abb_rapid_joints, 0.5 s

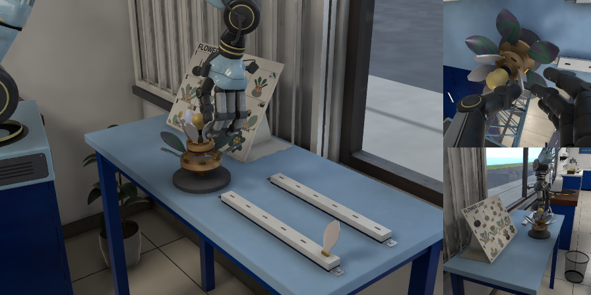R joints -9 25 -24 115 23 61 48, 558 -44 192, -23 24 -94, 19 -94 -29, 14, tips 0 -5 170, 30 51 178, 0 33 178, -30 51 178. Torso joints 505. Base. Camera 133 -1178 640, 34 85 -40, 92 -38 -3
MoveAbsJ [-8.6,24.6,-24.0,115.3,22.7,61.4,47.6], vmax, fine, tool0;
g_MoveTo 14.5;
Set_thumb [0.0,-5.0,170.4];
Set_index [30.3,50.8,178.3];
Set_middle [0.0,32.8,178.0];
Set_ring [-30.3,50.6,178.1];
Set_torso [504.8];
Set_base [0.0,0.0,0.0];

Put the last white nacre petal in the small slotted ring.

MoveAbsJ [-2.6,27.8,-23.9,108.5,17.3,66.1,35.3], vmax, fine, tool0;
g_MoveTo 14.9;
Set_thumb [0.0,-5.1,170.4];
Set_index [30.3,51.1,178.6];
Set_middle [0.0,32.7,177.3];
Set_ring [-30.3,50.6,178.7];
Set_base [0.1,0.1,0.0];
